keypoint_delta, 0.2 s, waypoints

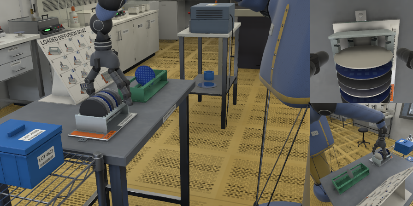R -188 421 1254, 0 100 0, 89 0 -46, 130, tips 0 -67 176, 15 68 178, -15 103 172. Base. Camera 505, -1 34 94, 100 4 0

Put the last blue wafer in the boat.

R502478506503501499495501503t500501500i500500500m500500500 B500500500
